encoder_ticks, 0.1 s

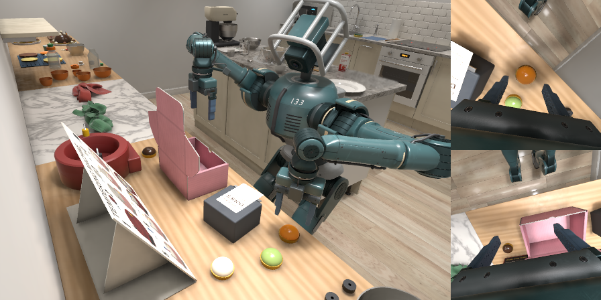R joints 129 32 -100 99 -56 96 -114, 401 -114 1080, 0 0 -100, 0 100 0, 110. L joints 130 71 -120 111 -76 93 -113, 398 349 955, 1 -1 -100, -50 87 -1, 70. Torso joints 298. Base. Camera 896 729 1476, -51 -71 -49, -83 56 4
3518,2415,911,3173,1414,3145,748,110,3523,2856,687,3313,1186,3103,765,70,298,0,0,2048

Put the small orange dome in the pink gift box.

3518,2414,911,3172,1414,3146,748,110,3514,2859,684,3314,1177,3093,762,70,298,0,0,2048
